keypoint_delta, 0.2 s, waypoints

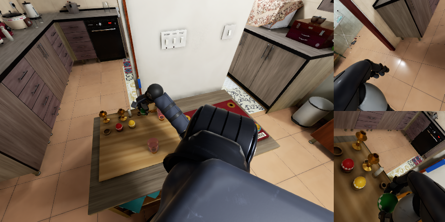R -133 567 528, 0 100 0, -67 0 74, 34, tips 15 21 124, 24 70 125, 6 70 126, -10 43 56, -22 42 51. L -469 429 -211, 0 100 0, 96 0 -29, 96, tips 15 12 123, 21 -106 124, 4 -106 125, -13 -107 122, -28 -104 102. Base. Head -61 47. Camera 726, 0 73 68, 100 0 0

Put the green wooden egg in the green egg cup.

R552493511488500507512500489t501514497i499493499m500493498r500501500l501499500 L500500500 B500500500
